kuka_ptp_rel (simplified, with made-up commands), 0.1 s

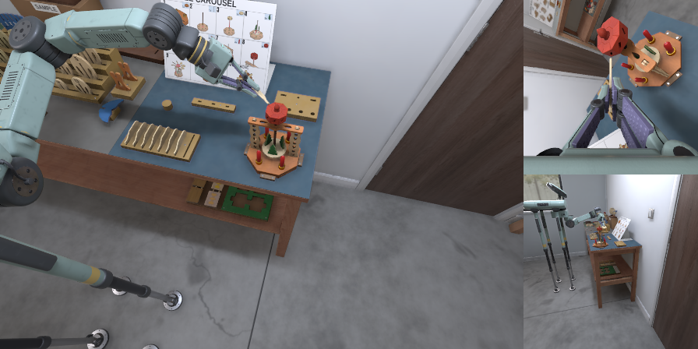R joints -17 105 74 105 83 52 51, 621 -472 1053, 14 -76 -63, -50 50 -71, 2. Torso joints 608. Base. Camera 89 -627 1541, 50 12 -86, 24 -97 0

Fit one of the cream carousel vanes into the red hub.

PTP_REL {A1 0.07, A2 0.26, A3 0.16, A4 0.21, A5 0.52, A6 -0.20, A7 -0.66}
GRIP(0.0)
